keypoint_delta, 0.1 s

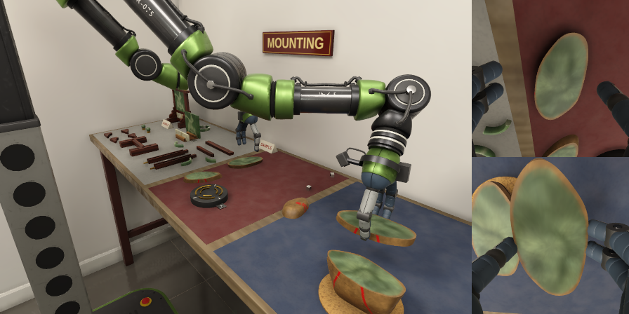R 253 354 508, 1 100 0, 66 -1 75, 63, tips 0 -40 145, 12 41 146, -12 40 146. L 35 410 1131, 0 100 -6, 49 -5 -87, 92, tips 0 55 145, 12 -54 147, -12 -54 147. Base. Camera 480, -1 38 93, 100 4 0

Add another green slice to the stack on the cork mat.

R497499497510499511492499488t500525495i500480497m500480497 L500500500502500496497500504t500500500i500500500m500499500 B500500500
